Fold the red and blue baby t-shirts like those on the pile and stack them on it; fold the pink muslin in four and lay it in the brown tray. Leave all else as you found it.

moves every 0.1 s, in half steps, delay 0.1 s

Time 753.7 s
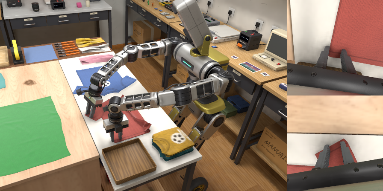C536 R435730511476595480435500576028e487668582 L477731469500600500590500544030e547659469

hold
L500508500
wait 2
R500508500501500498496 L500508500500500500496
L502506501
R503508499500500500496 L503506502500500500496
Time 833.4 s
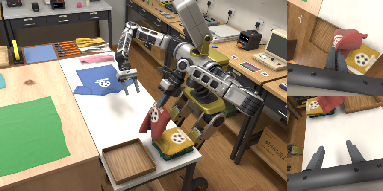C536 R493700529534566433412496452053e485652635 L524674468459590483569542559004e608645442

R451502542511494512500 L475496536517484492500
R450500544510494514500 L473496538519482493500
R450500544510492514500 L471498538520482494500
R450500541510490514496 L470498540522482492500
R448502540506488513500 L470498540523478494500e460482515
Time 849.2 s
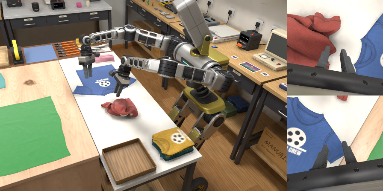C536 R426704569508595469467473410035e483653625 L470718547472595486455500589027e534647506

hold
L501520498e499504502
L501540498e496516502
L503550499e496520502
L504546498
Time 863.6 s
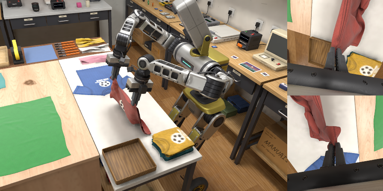C536 R470676531478597489413475457004e496620609 L499680480478597489587524543004e576634454

R540420516496500509500 L537436509496500507500
R541422517496500507500 L537434512497500505500
R541422517496500507500 L538434515497500505500
R541424517497500508500 L538436515497500505500
R543426518497500508500 L540438516497500505500
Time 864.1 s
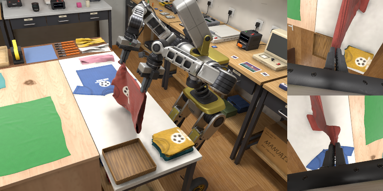C536 R480656535471594485416467458004e503613614 L508663483472595487585531543004e583629454

R543424518496500507500 L537438517497500505500e530472509
R540420519497500505500 L536438518497500505500e527470513
R540420519497500505500 L537436519497500505500
R541426517498500506500 L537440519497500505500
R543438518500500504500 L537450519498500503500
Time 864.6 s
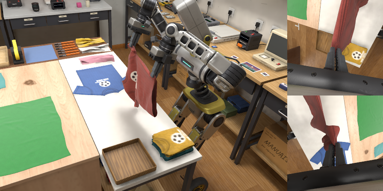C536 R491635540465592482418461459004e512605619 L518646488467593484583536541004e590621456

R545452519498500503500 L539462520498500503500
R543474523500500500500 L541478521
R544488524502500497500 L545492522501500498500
R545498522504500493500 L545498522503500495500
R547502523504500491500 L547502523504500493500
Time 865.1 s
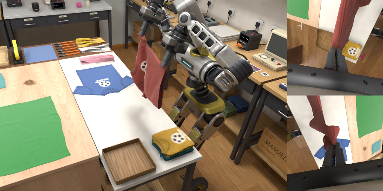C536 R505624546464592482418460459004e519601622 L531637494466592483583538541004e596618457

R544504524504500491500e514494516 L545504522504500493500e521494501
R541504521505500492500 L540506519502500494500
R525504513 L526504512
hold
hold
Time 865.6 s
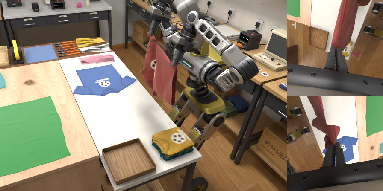C536 R514625551470594485416466458004e521600625 L540638498469594485584534542004e600617457

hold
hold
hold
hold
hold
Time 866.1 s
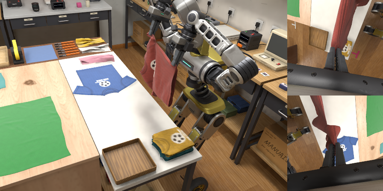C536 R514625551470594485416467458004e521600625 L540638498470594485584534542004e600617458

hold
hold
hold
hold
hold
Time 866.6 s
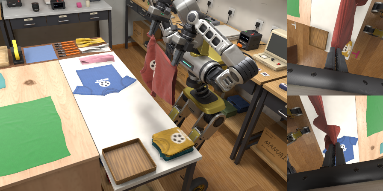C536 R514625551470594485416467458004e521600625 L540638498470594485584534542004e600617457

hold
hold
hold
hold
hold
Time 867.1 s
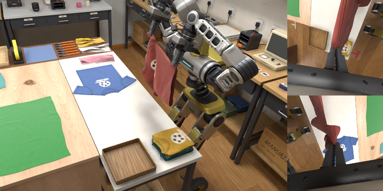C536 R514625551470594485416467458004e521600625 L540638498470594485584534542004e600617458

hold
hold
hold
hold
hold
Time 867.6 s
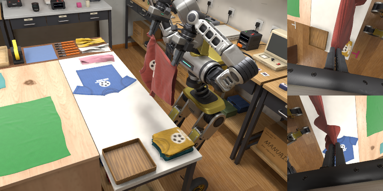C536 R514625551470594485416467458004e521600625 L540638498470594485584534542004e600617458

hold
hold
hold
hold
hold
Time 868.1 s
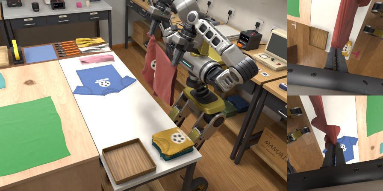C536 R514625551470594485416467458004e521600625 L540638498470594485584534542004e600617458

hold
hold
hold
hold
hold
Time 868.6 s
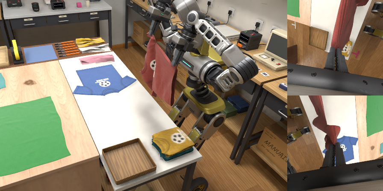C536 R514625551470594485416467458004e521600625 L540638498470594485584534542004e600617458

hold
hold
hold
hold
hold
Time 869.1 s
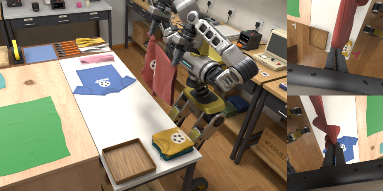C536 R514625551470594485416467458004e521600625 L540638498470594485584534542004e600617458

hold
hold
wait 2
R500502500 L500488500
R500504500 L501474498
R501506503 L503464499499500502500
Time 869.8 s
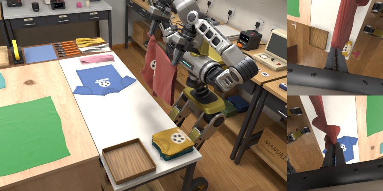C536 R514625551470594485416467458004e521600625 L540637498470594485584534542004e600617458

R501506503 L504458498498500503500
R501506503 L502456497
R499506502499500502500 L502458497498500503500
R498506503 L502464497
L502470497
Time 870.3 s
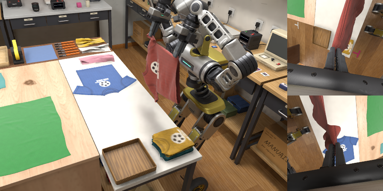C536 R514627551469594485416466458004e521601627 L541625498467593484583537541004e599613461

R501502503 L501484498
hold
R500500500 L500500500
hold
hold
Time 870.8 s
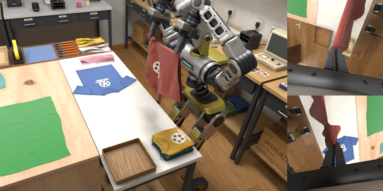C536 R514627552469594485416466458004e521601627 L541623497467593484583537541004e599612462

hold
hold
hold
hold
hold
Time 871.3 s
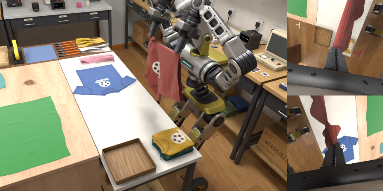C536 R514627552469594485416466458004e521601627 L541623497467593484583537541004e599612462

hold
hold
hold
hold
hold
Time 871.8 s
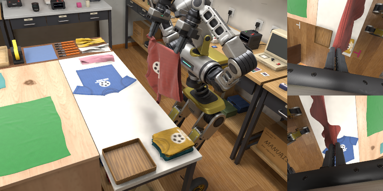C536 R514627552469594485416466458004e521601627 L541623497467593484583537541004e599612462

hold
hold
hold
hold
hold
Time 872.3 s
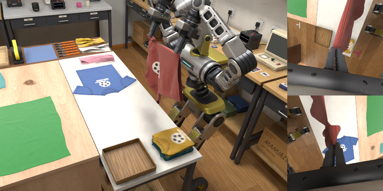C536 R514627552469594485416466458004e521601627 L541623497467593484583537541004e599612462

hold
R497508505 L497516505e506502499
R494516510500502500500 L492534512e503506495
R487522513 L490544512501500498500e497510491
R485526512 L488548511e493510488
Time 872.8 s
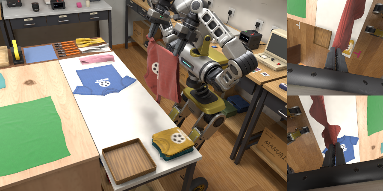C536 R513630553469594485416466458004e520602628 L540627499467593484583537541004e599613462

R486530507 L485552509501498498500e493512488
R485532505 L483554508501498498500e490514489
R478536498499500502500 L478556500e490516486
R470542491497500505500 L473556494
R459548483496500507500 L463556488501502503500
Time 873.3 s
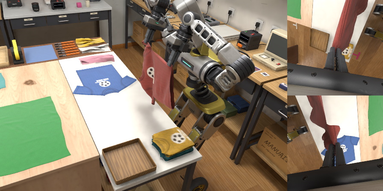C536 R507640554468593484416464459004e515606632 L534643500469594484584535542004e596617458

R447552478496500507500 L454556482500502504500
R441556474497500505500 L449558476498500503500
R442556472496500507500 L445560474
R444558473 L447560475499500502500
R446558473497500505500 L450560475e480522490
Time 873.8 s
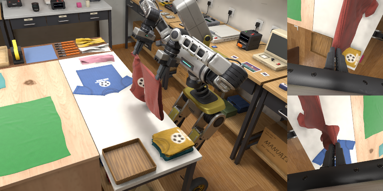C536 R492655547463591481418458460004e507611629 L520660494467593483583537542004e589624454

R448560469498500506500 L451562473e481520493
R448560469 L452562471
R447560468498500503500 L450562470
R447562468497500505500e478518472 L449562472
R448562469 L451562473
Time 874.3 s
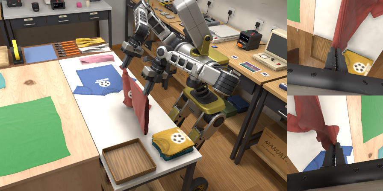C536 R477672539459589480420455461004e500616621 L507677487467593483583537542004e582631452

R450560468 L453560472500500500500
R450558468 L453558472501500498500
R448558469 L453558472502500497500
R450558470499500497500 L455556474502500497500
R450558470 L457554475502500497500
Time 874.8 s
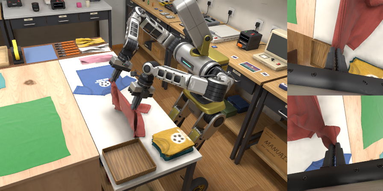C536 R465687531459589480420454461004e495622613 L495691480469594484584535542004e575638452

R453554470 L459552476502500497500
R455552471500500500500 L460550477
R458550473501500498500 L462548478501500498500
R460548474502500497500 L465546477502500497500e471520512
R461546475502500497500 L466544478503500495500
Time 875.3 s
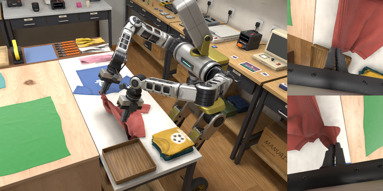C536 R452701523461590481419457461004e489633603 L484705474472595486585531543004e567646454

R463542476502500497500 L468542479503500495500
R465538477500500496500 L470538483503500495500
R468536479500500496500 L472534484500500496500
R471532482502500497500 L476530485500500496500
R476526485502500497500 L480526487502500497500
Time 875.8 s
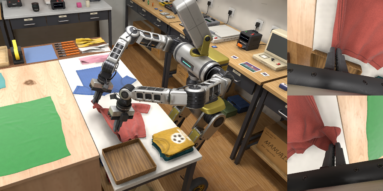C536 R443712517465592483417461460004e487644593 L476716469477597488586526543004e559652458

R487516491 L488516492
hold
hold
hold
hold
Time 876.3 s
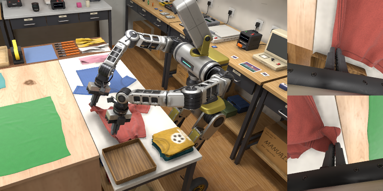C536 R440715516466593483417463459004e487648589 L474719467478597489587525543004e556655459

hold
R487516494 L491512496
R478532490499498502500 L484524492
R475540487 L480530490
R477534488499500502500 L483524489
R480528490499500502500 L485520493
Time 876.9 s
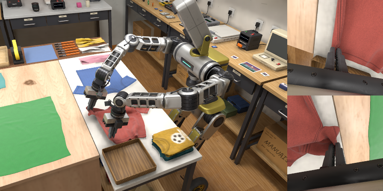C536 R435722513466592482417462459004e487655585 L470724465478597489587525543004e553659462

R484524492500500504500 L487518494
R487518494 L491514496
R492514495499500502506 L493510496500500500507
R495506497
R497502501499500502512 L498500499500500500512
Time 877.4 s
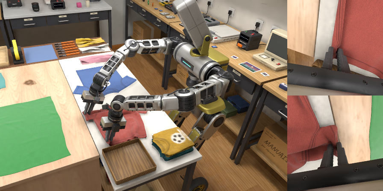C536 R432727512464592482418460459010e487659582 L468728464478597489587524544011e551661464

hold
R498498499500500500503 L498498499
R500488500501500498500 L497488498501500498500
R502474501502500497500 L497478501502500497504
R503460502502500497500 L497466501500500496500
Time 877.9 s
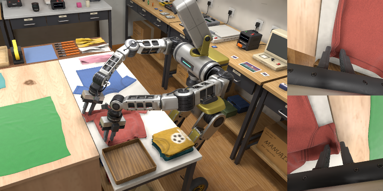C536 R432725512464592482418460459026e487659582 L467726464479597490587523544028e550661464

R505456503503498495506 L498462499502500494500
R507460504504494491500 L503466499504500493500
R510468506505488489500 L508472505504502493500
R517472514506486487500 L516476508503502492500
R523472520506486487506 L524478511503502492500
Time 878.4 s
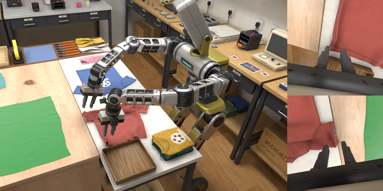C536 R435714514474595484418469451032e488654583 L469716465485599493589517543028e549657466

R528474523506486487500 L532478516504502493500
R535474527506486487503 L540480519504502493500
R538476534506486487500 L548482521503500492500
R543478537506486487503e493470541 L555482526503500492500
R548480540506486487500 L560484529503502492500
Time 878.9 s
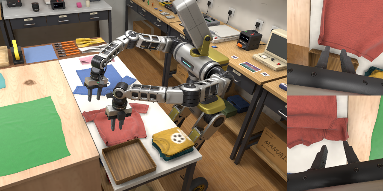C536 R444707522487598486423482440044e486647592 L481711470491600496590510543028e556652460

R552482545506488487503 L566486530505502492503
R554486549507488485500 L568490534505500492500
R557486548507486485503 L573492535503500492500e541480477
R559488549506486487500 L578494538503502492500
R557492548505488489500 L574494536504502493500
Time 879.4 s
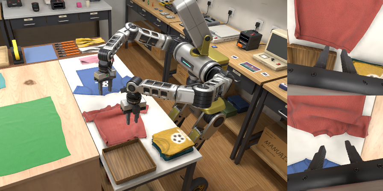C536 R459703535500600491429494430050e485642607 L500708480498600499591502542031e567647453

R535496530503494492500 L545498522
R512500510 L516500508
hold
L500500500501500498500
R500502500500502500508 L500502500
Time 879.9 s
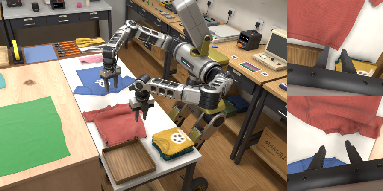C536 R464703538504600492431497428050e485641611 L506708482500600500591500541031e571647451

R504514493502508501500 L505514496500506500500
R510528488504518500512 L512526493500514500500
R514540483506524502500 L515536491500520500500
R514548483508528503513 L516540489500522500500
R511554486508532503500 L515544491501524498500
